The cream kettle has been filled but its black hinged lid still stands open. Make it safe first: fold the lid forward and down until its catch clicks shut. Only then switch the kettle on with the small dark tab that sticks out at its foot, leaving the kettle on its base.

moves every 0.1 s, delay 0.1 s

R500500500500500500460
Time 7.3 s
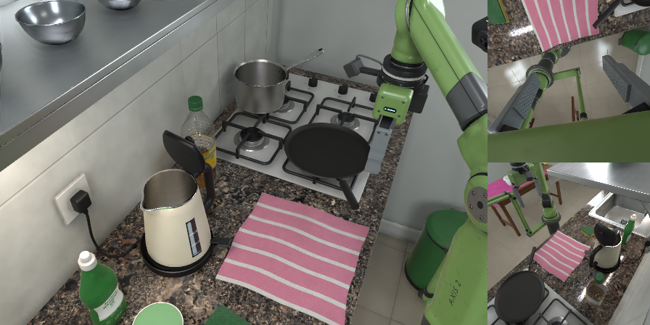C543 R562618383500600500544500590104

R492502502501500502460
R480505505503501505460
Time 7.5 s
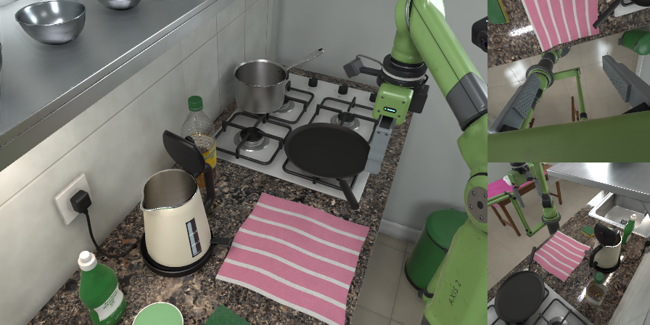C543 R562618384500600500544500590101

R466509509505502507460
R455511512506503510460
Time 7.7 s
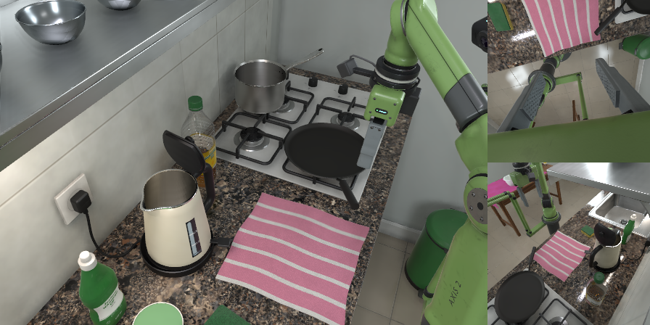C543 R557620385496600503544499590075

R449512514507503512460
R447512515507503512460
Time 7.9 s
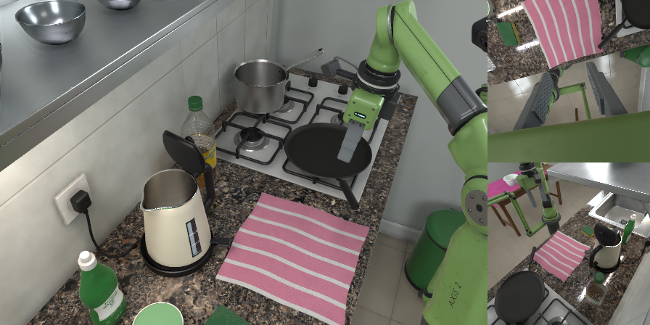C543 R547622388489599507546499589047

R448512515507503512460
R447513515507503513500
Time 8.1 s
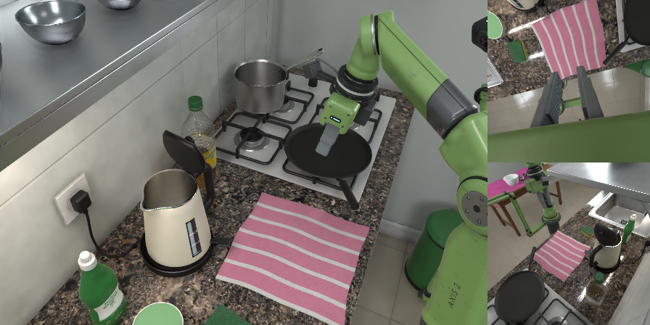C543 R536625391481597512548498588018

R448512516508503513500
R448512516508503513500
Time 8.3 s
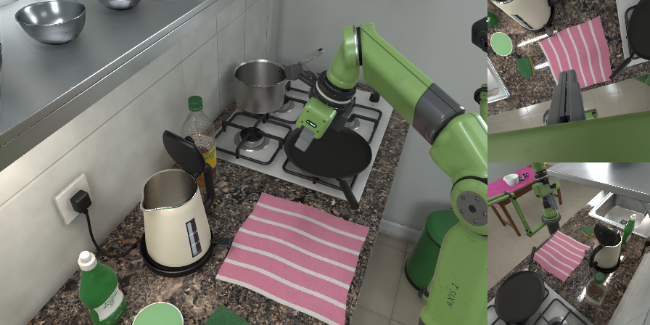C543 R525628394473595518550498586000

R449512517508503513500
R449512517508503512500
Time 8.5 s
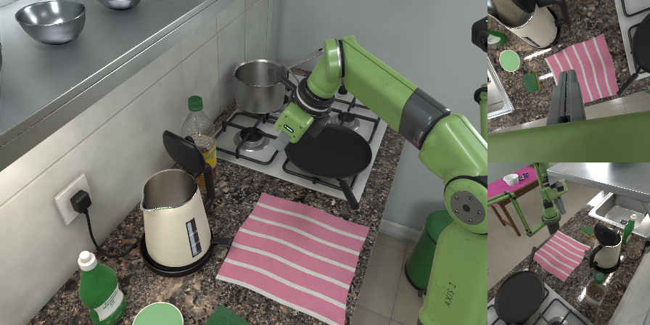C543 R514630397465591523552498585000

R450512518507503512500
R449512519507503513500
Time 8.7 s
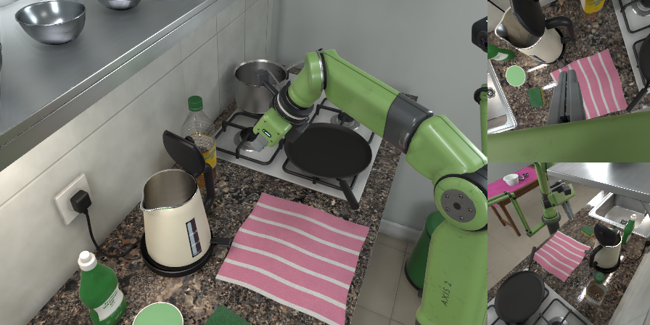C543 R504633401459586529554498584000

R451512521508503513500
R452512522508503512500
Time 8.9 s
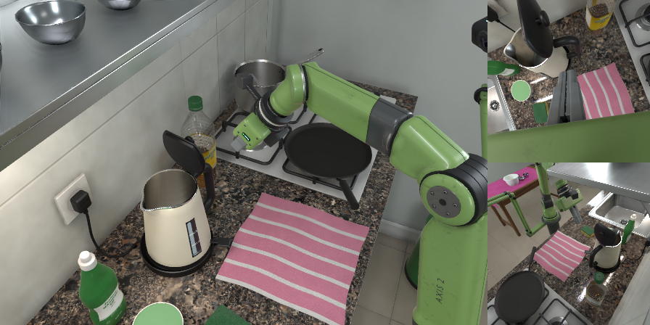C543 R493635405452581534556499583000

R461510520507502510500
R473507515505501507500
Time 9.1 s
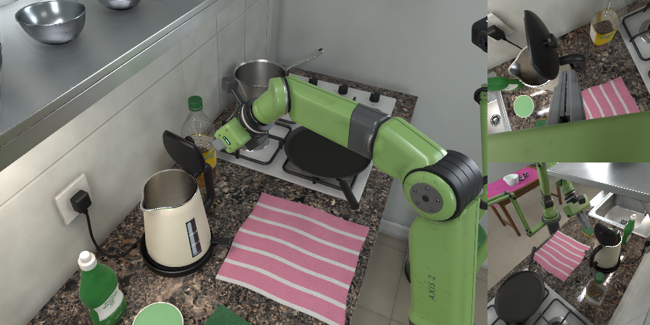C543 R484638409446575539558500581000

R486503509503501504500
R494501504501500502500
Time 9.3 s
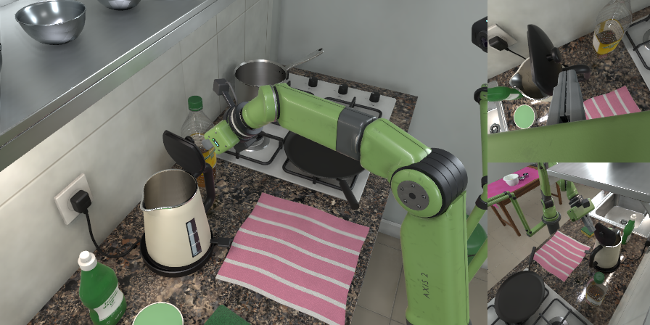C543 R479639412444572541559500581000

hold
hold
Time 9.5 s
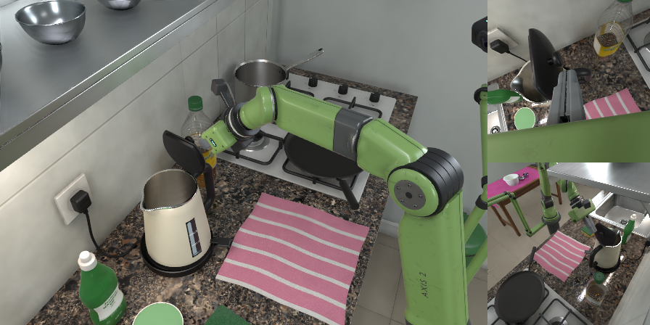C543 R478639412443571541559500581000

R499500498
R491499489
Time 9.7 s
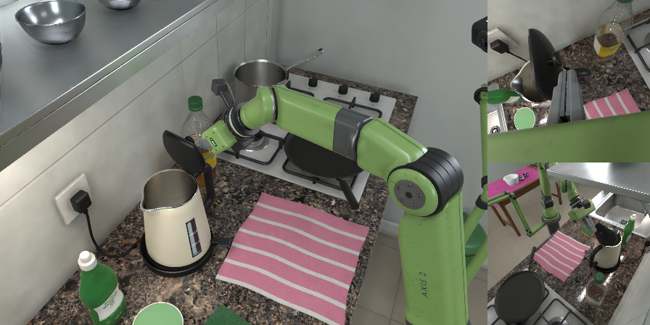C543 R478639412443571541559500581000

R482500478
R477504470
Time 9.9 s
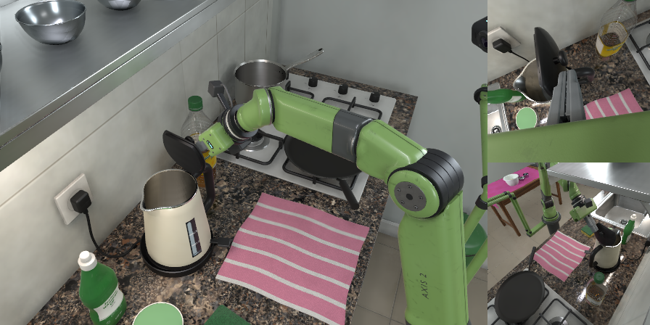C543 R476639409443571541559500581000

R476510467
R477519469
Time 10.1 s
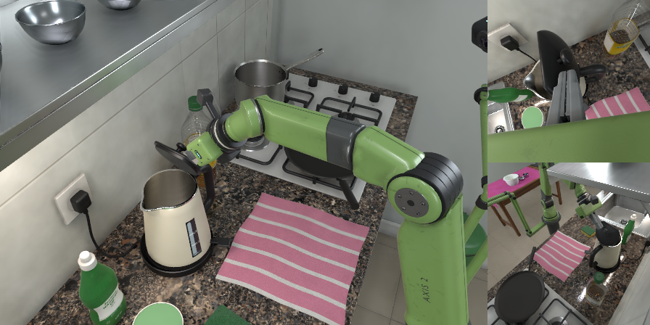C543 R471640403443571542559500581000

R480527473
R486529481
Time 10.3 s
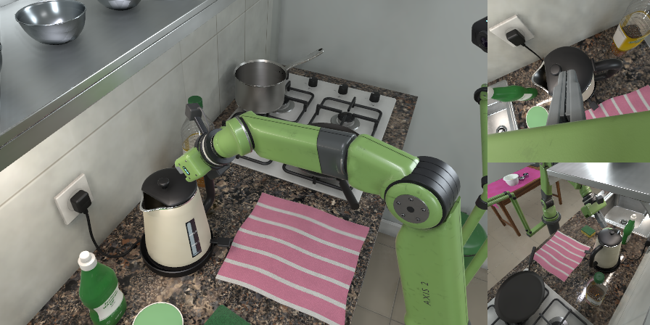C543 R466645396443571542559500581000

R492525488
R496521493
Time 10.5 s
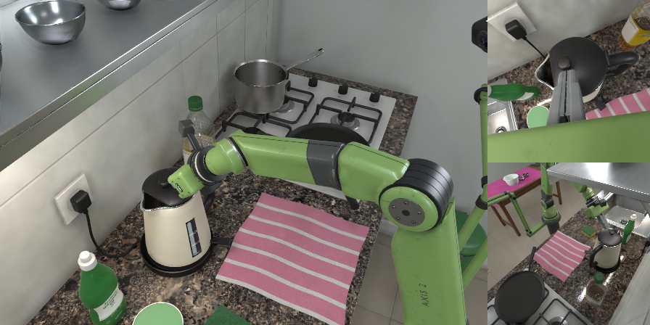C543 R464651393443571542559500581000

R498515497
R499508499
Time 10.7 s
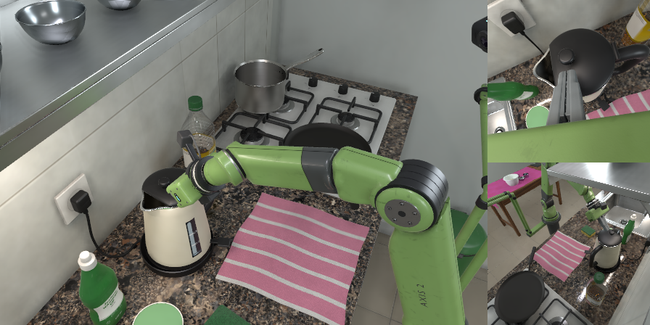C543 R463655392443571542559500581000

hold
hold
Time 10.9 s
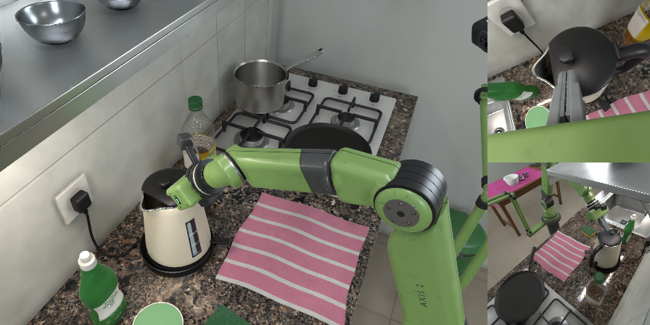C543 R463655391443570542559500581000

R512495500498499498500
R525490501497497495500
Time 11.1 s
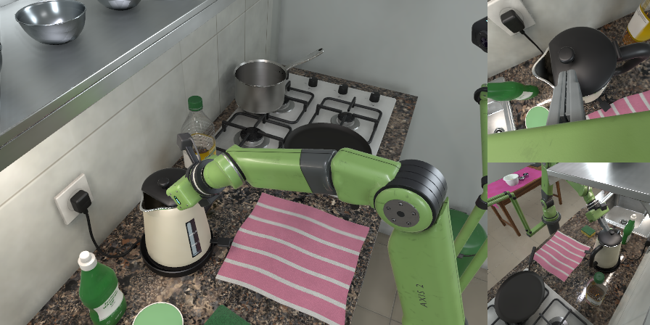C543 R463655391443571541559500581000

R538498504496496493500
R544516507495495492500
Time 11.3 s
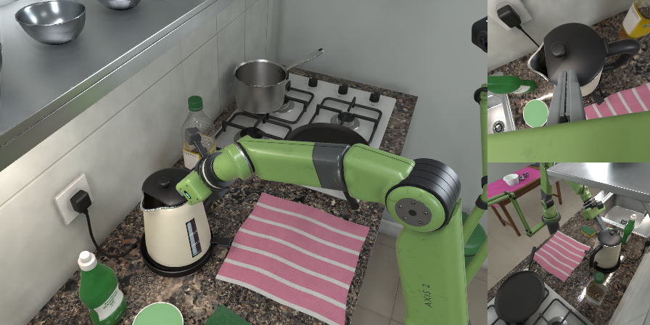C543 R470653392445574538557500583000

R539535508495494491500
R529548507495494491500
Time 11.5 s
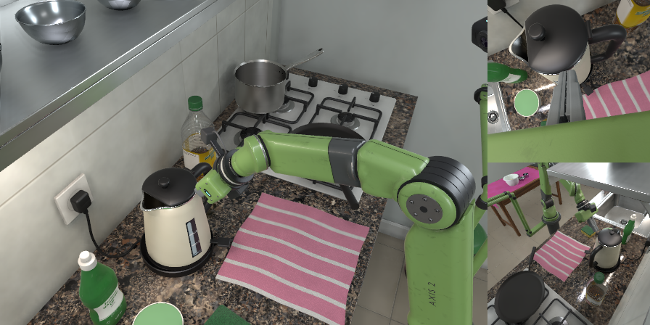C543 R479658393448578534554500584000

R519557505495494491500
R512559503495494491500
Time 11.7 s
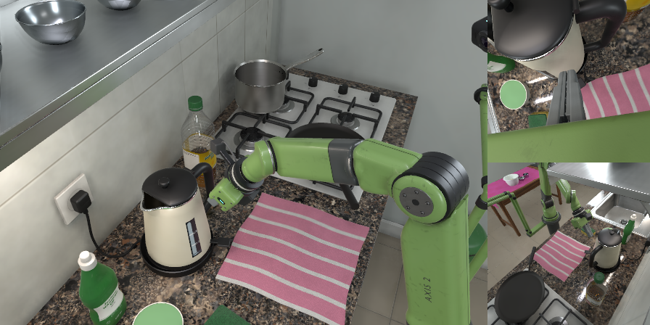C543 R484668395451583528550499587000

R506560502495494491500
R503557502495495491500
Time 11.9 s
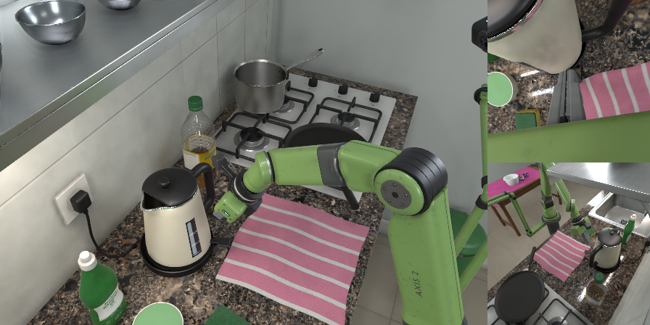C543 R486681395456587523546500589000

R501544501496496493500
R500530500498497495500
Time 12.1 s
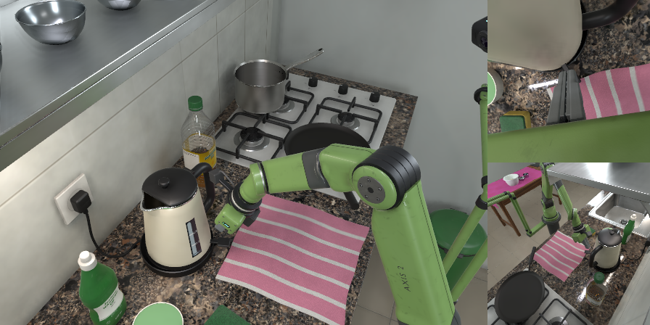C543 R487692396460590518542500591000

R499515500
hold
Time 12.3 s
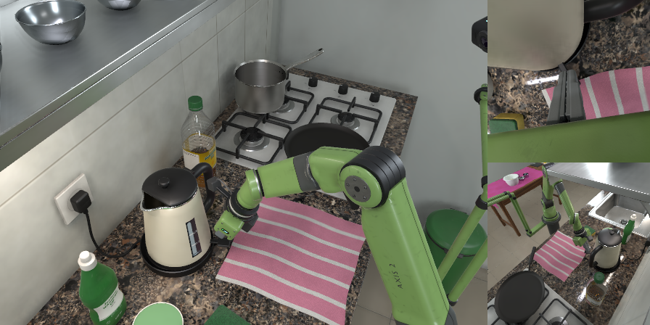C543 R486698396463591517541500591000

R500500500
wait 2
R500501500
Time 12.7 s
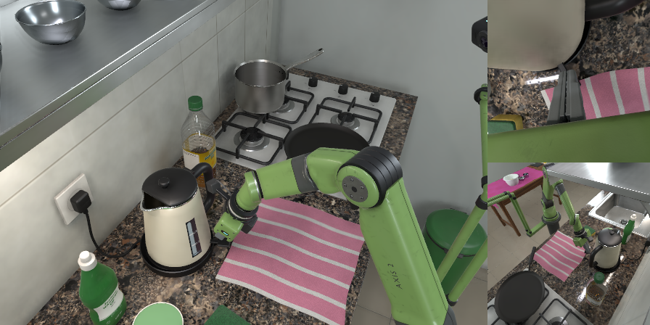C543 R486698396463591517541500591000

R500503500
R500505500
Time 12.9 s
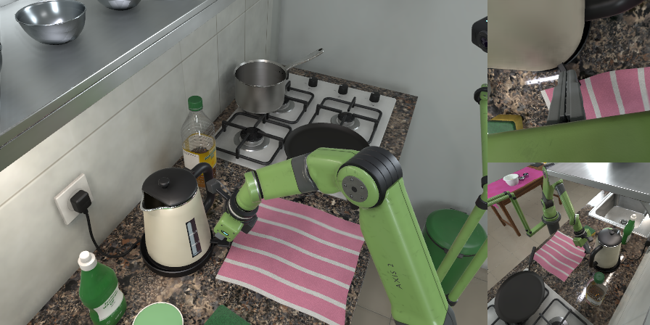C543 R486698396463591517541500591000

R500506500
R500506500
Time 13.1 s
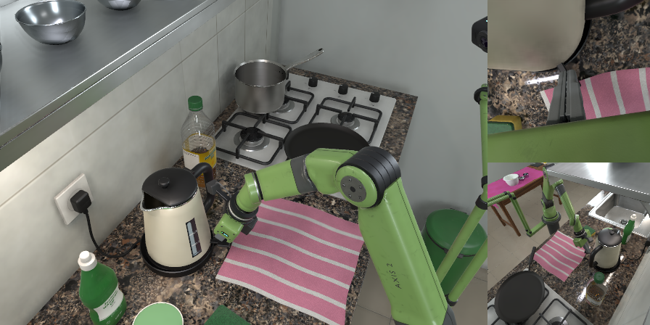C543 R486700396463591517541500591000

R500506500
R500506500
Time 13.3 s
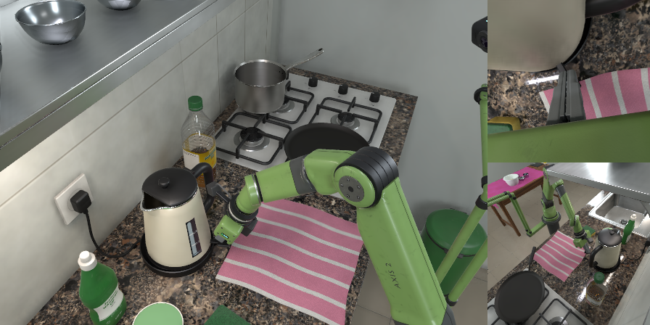C543 R486701396463591517541500591000

R500506500
R500505500
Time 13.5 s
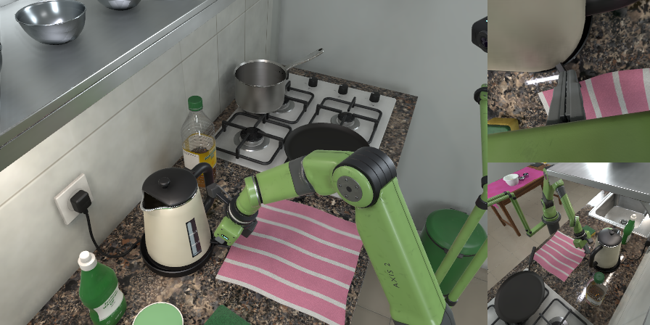C543 R486702396463591517541500591000

R500505500
R500503500
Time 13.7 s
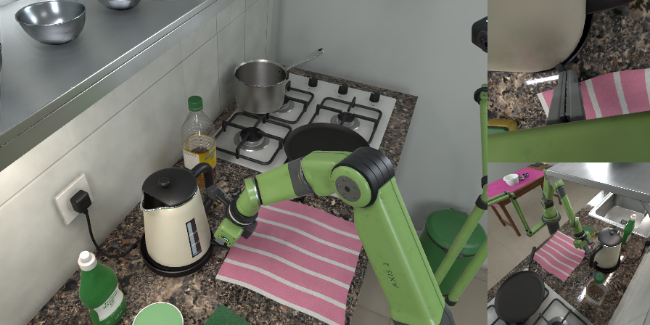C543 R486703396463591517541500591000

hold
hold
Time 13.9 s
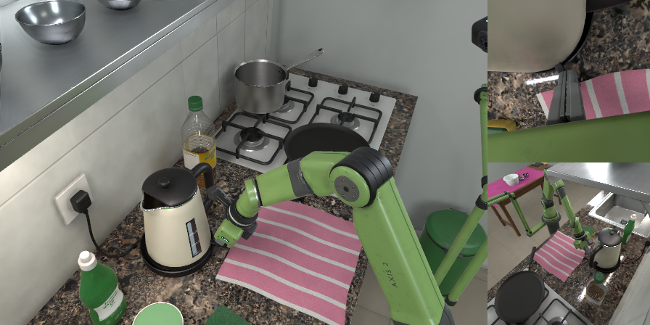C543 R486704396463591517541500591000

R503489499
R506477498500500500540
R513467496500500500540
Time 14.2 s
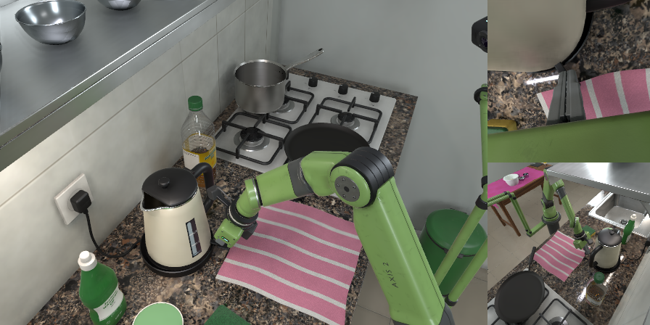C543 R487702395463591517541500591000

R520462493500500500540
R526462490500500500540
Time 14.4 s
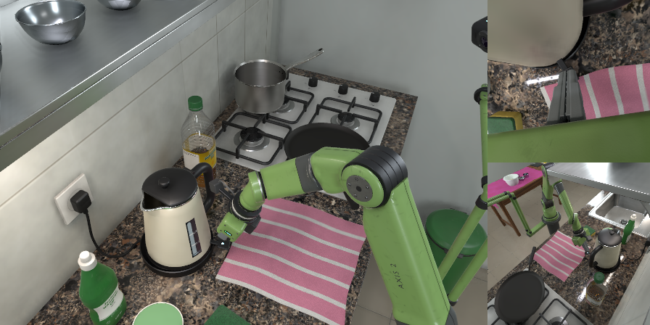C543 R489696395463591517541500591000

R529465489499500500540
R533468487499500499540
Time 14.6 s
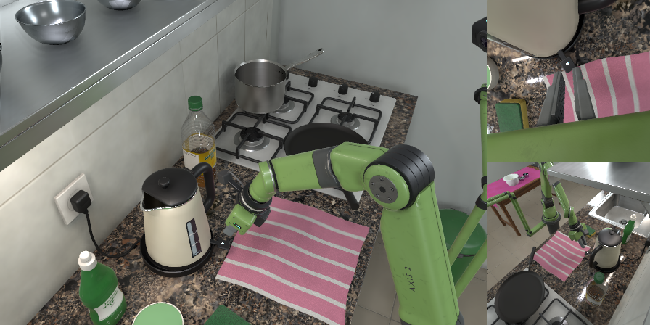C543 R494687393462591517541500591021

R533470487500500499540
R529475488500500500540
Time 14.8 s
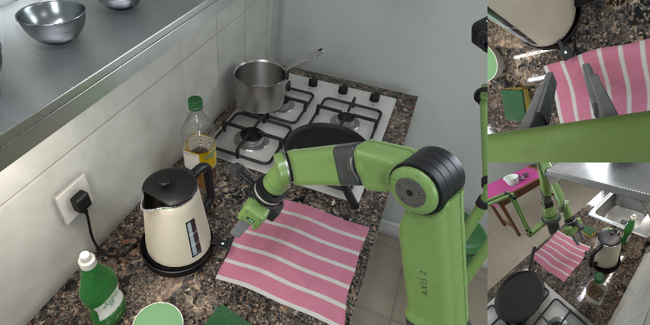C543 R501680390463591517541500591050

R523482491500500500540
R513491494
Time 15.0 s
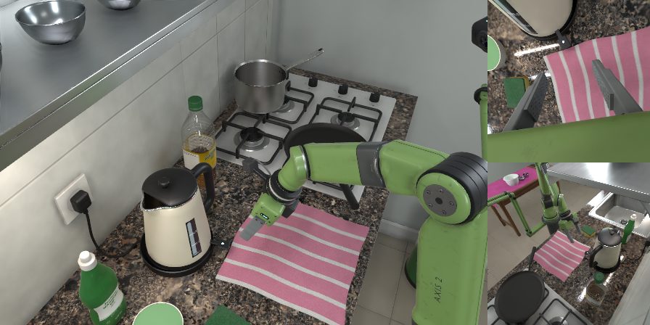C543 R507675388462591517541500591079

hold
hold
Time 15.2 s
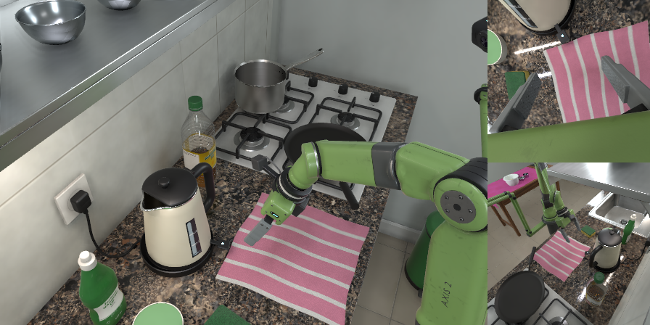C543 R511672386462591517541500591104

R500500500
hold
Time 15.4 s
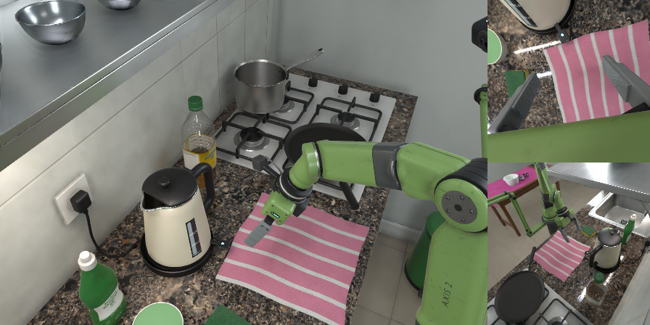C543 R511672386463591517541500591104

hold
hold
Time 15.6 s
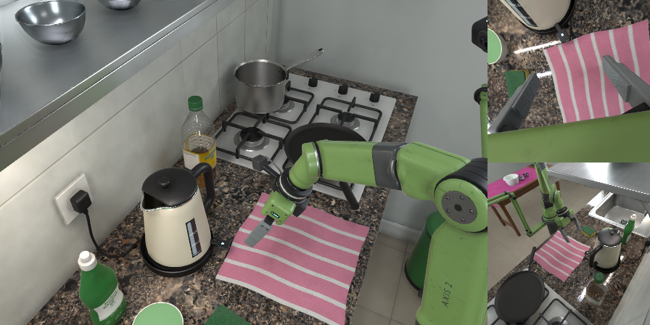C543 R511672386463591517541500591104

hold
hold
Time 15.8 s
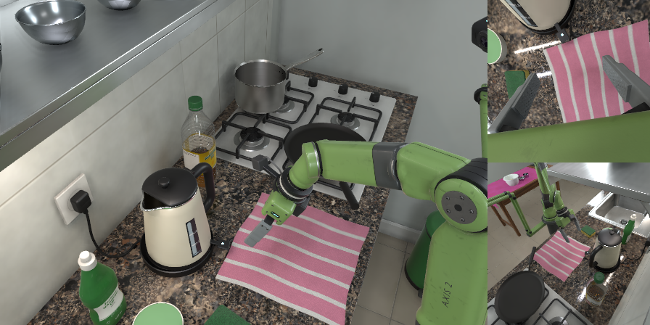C543 R511672386463591517541500591104

hold
hold
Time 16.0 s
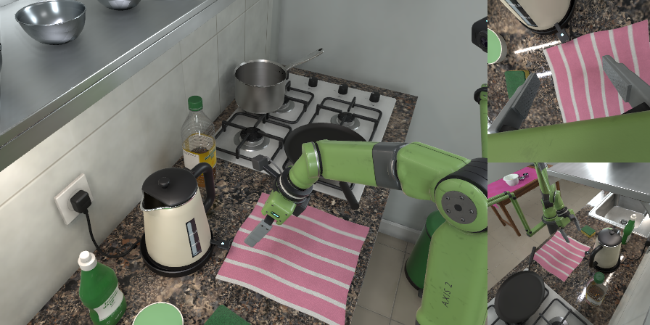C543 R511672386463591517541500591104

done
